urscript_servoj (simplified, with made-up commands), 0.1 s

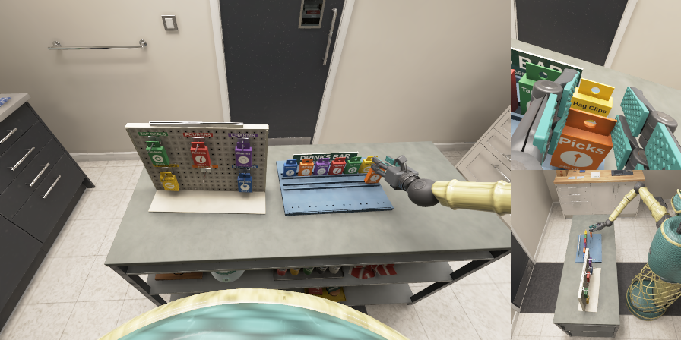R joints 115 68 26 110 -29 33 -47, 794 -481 149, 92 9 -38, 10 -100 0, 43. Torso joints 767. Base. Camera 132 0 795, 69 2 -73, 3 -100 0
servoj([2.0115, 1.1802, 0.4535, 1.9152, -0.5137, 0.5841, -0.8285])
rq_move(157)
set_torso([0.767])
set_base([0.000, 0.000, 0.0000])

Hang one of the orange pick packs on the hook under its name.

servoj([2.0492, 1.1564, 0.4307, 1.9886, -0.4287, 0.6471, -0.8898])
rq_move(162)
set_base([0.000, 0.000, 0.0003])
